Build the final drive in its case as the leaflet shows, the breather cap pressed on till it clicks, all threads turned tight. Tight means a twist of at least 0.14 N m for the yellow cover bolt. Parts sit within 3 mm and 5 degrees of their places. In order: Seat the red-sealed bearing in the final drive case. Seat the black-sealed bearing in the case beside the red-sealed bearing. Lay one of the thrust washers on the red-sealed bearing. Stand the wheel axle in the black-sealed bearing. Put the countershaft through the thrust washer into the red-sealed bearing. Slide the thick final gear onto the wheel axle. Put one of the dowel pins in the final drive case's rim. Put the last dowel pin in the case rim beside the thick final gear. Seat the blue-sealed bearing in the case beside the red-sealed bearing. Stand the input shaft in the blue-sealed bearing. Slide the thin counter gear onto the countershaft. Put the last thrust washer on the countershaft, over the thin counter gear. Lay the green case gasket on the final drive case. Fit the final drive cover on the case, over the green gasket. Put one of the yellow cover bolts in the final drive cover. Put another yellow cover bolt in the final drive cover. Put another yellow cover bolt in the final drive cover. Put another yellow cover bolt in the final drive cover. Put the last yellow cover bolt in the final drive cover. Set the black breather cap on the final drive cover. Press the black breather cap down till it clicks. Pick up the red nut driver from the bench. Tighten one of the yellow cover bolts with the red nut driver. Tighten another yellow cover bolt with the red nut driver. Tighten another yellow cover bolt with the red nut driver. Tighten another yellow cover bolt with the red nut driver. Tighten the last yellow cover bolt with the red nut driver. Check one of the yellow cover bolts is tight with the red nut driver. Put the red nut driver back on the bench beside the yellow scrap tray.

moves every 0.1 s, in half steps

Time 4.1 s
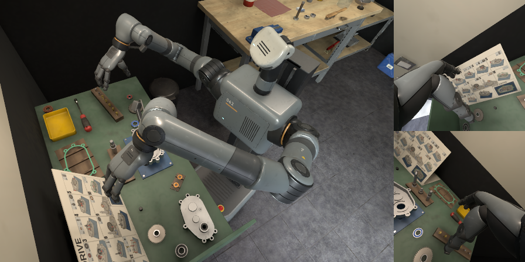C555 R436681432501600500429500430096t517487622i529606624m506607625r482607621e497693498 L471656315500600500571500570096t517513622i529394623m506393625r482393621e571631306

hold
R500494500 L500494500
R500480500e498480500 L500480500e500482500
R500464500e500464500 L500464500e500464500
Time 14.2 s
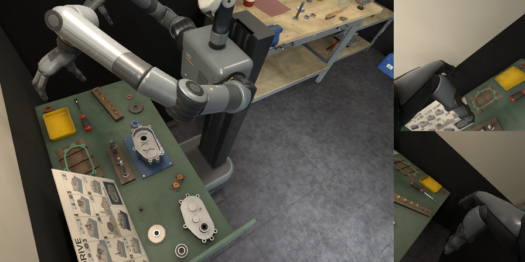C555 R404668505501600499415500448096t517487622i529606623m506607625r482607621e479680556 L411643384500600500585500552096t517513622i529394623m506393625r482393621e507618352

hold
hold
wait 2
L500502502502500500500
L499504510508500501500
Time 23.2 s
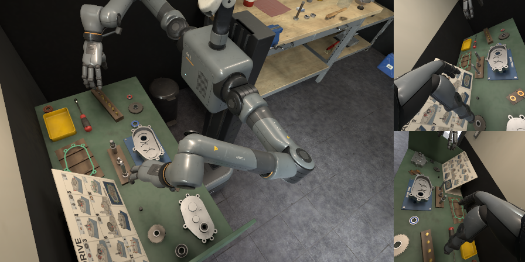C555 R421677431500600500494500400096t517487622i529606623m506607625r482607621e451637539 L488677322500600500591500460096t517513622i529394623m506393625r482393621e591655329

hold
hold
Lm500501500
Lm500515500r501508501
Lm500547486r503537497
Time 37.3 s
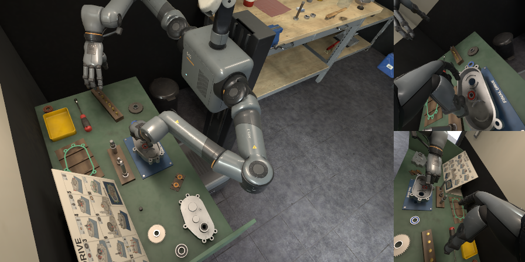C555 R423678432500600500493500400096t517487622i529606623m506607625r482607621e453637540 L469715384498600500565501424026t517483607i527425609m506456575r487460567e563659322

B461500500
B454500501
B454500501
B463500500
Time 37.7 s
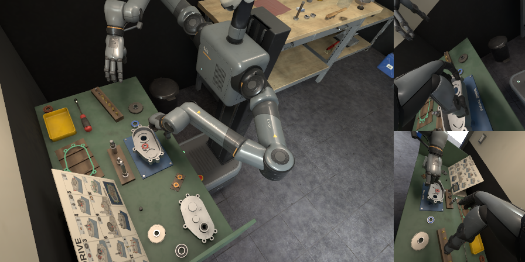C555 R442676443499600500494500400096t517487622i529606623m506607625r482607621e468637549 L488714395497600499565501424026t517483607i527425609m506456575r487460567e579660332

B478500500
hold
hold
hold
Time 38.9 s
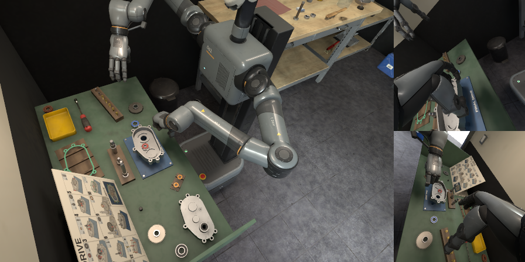C555 R443677444500600500494500400096t517487622i529606623m506607625r482607621e473637552 L490714396497600499565501424030t517485612i527420616m506456575r487460567e583660335

Lt500523514i502476512
Lt500524507i502481505
hold
hold
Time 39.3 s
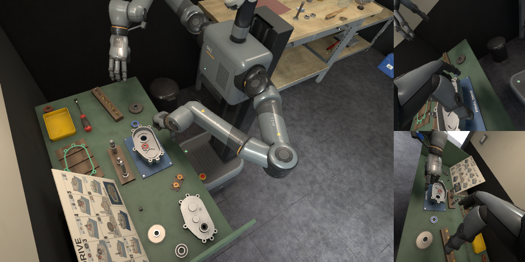C555 R443677444500600500494500400096t517487622i529606623m506607625r482607621e473637552 L489714396497600499565501424067t517510622i529397624m506456575r487460567e583660335

Li500498500
Lt500502500i500497500
Lt500502500
hold
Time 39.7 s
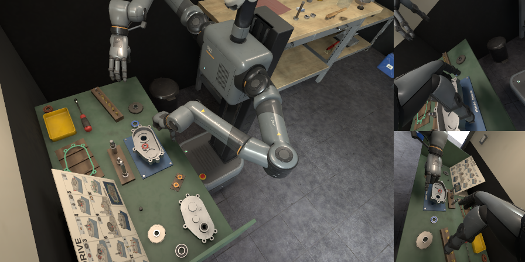C555 R443677444500600500494500400096t517487622i529606623m506607625r482607621e473637552 L489714396497600499565501424070t517513622i529396624m506456575r487460567e583660335

Lt500497501i500501500
L502500494500498500500t500489502i499506501
L503500484500496500500i499511501
L506500468498492500500t500490501i499509500
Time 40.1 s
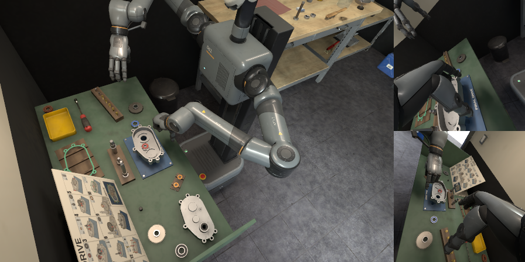C555 R443677444500600500494500400096t517487622i529606623m506607625r482607621e473637552 L490714393497600499567501426055t517503624i528406627m506456575r487460567e585659335

L510500453498484500500t500489500i500506499
L515500435498476500500t500490500i500506499
L518500417496470500500t500501500i500498500
L519498403496466500500t500497500i500504500m500500499r500500499
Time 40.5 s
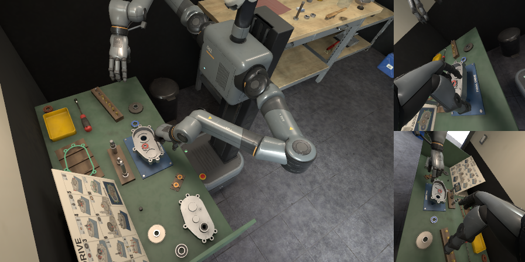C555 R443677444500600500494500400096t517487622i529606623m506607625r482607621e473637552 L493714378498600496580499440046t517496624i527410626m506456575r487460567e595652336

L522500397496464498500t500499499i500501499m500501500
L522500395496464498500t500498499i500502499m500501500
L520500395494464498500t500498500i500503500m500500501
L520500397494464500500t500497500i500504500m500499500
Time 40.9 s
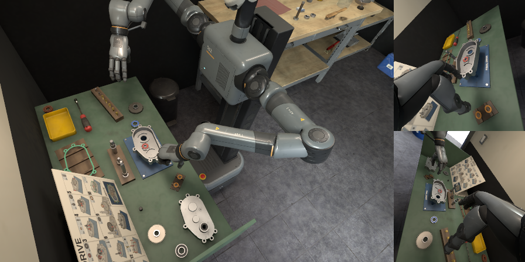C555 R443677444500600500494500400096t517487622i529606623m506607625r482607621e473637552 L498714355501600493593497464041t517493624i527414625m506457575r487460566e605643341

L520500399494462500500t500492500i499509500m500500498r500500498
L519500401494464500500t499500500i500501500m500500499r500500501
L521502401494466500500t500495500i500506500m500500499r500500499
L522504399496468500500t500502500i500497500m500500501r500500502
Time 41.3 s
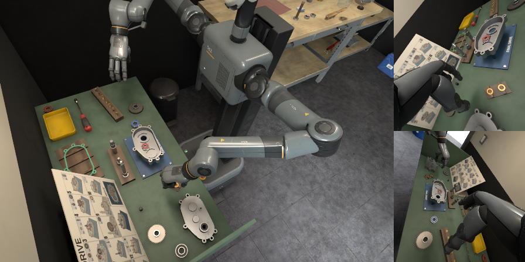C555 R443677444500600500494500400096t517487622i529606623m506607625r482607621e473637552 L503715333503599490599496491034t517489624i527420625m506456574r487460566e609638344

L520510397494468500500r500500501
L519520401494468502500
L519530407492466503500
L519538409492464503500
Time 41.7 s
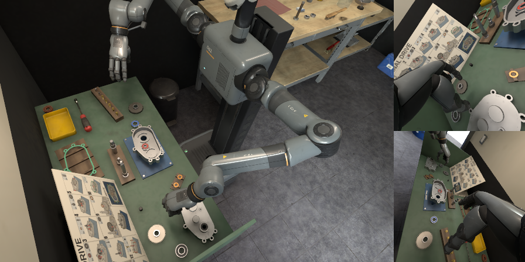C555 R443677444500600500494500400096t517487622i529606623m506607625r482607621e473637552 L507720311505599487599497516037t517490624i527417625m506456575r487460567e610639344

L517542409492464503500
L517544409492464501500
L519546413492466501500
L516542423492470503500e485532489
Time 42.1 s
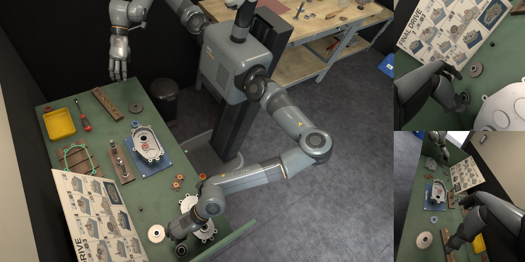C555 R443677444500600500494500400096t517487622i529606623m506607625r482607621e473637552 L512730292508598484591499541038t517491624i527417625m506456575r487460567e607647341

L513534435494474504500e487530491
L508522450496480502500e490528493
L507518466496488502500e492520495
L501510480496492502500
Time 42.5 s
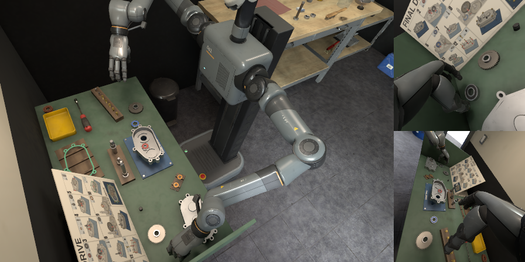C555 R443677444500600500494500400096t517487622i529606623m506607625r482607621e473637552 L514734282509598482585502553038t517491624i527417625m506456575r487460567e605652339

hold
hold
hold
L500510502
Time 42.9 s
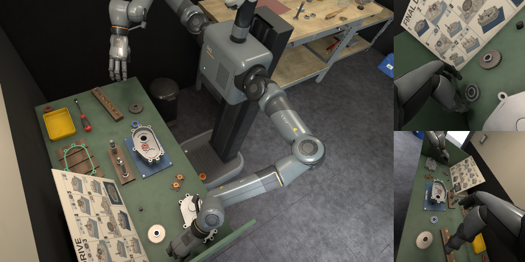C555 R443677444500600500494500400096t517487622i529606623m506607625r482607621e473637552 L513735281509598481584503554038t517491624i527417625m506456575r487460567e605653339

L500522502
L500530502
L498532502
L498526500
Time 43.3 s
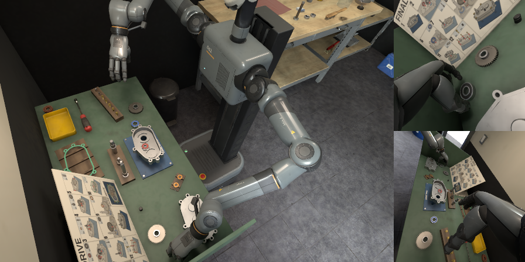C555 R443677444500600500494500400096t517487622i529606623m506607625r482607621e473637552 L513741282509598481584503554038t517491624i527417625m506456575r487460567e604657339

L500520502
L500516502
L500514500
L500508500
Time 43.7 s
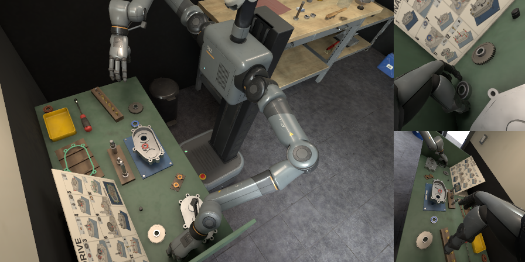C555 R443677444500600500494500400096t517487622i529606623m506607625r482607621e473637552 L513744282509598481584503554038t517491624i527417625m506456575r487460567e603660339

hold
L500500500
Lt500497500i500503500
Lt500495500i500505500
hold
Li500505500
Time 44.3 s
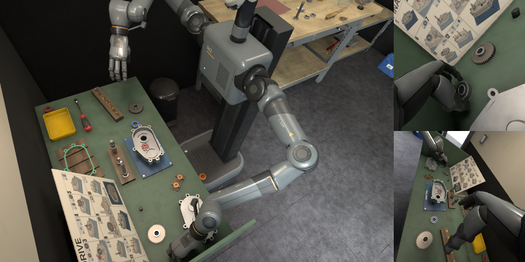C555 R443677444500600500494500400096t517487622i529606623m506607625r482607621e473637552 L513745282509598481584503554032t517487624i527421625m506456575r487460567e603660339

Lt500497500i500505500
Li500505500
Lt500497500i500505500
Lt500501500i500505500
Lt500498500i500503500
Lt500492499i499507498m500500498r500500498
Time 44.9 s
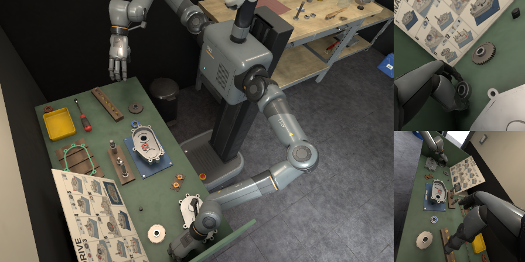C555 R443677444500600500494500400096t517487622i529606623m506607625r482607621e473637552 L513744282509598481584503554028t517486624i526426625m506456575r487460567e603660339

Lt501486498i499511497m500500497r500500497
Lt501486498i499512497
Lt502486498i499513498m500500497r500500497
L500494500m500500497r500500497
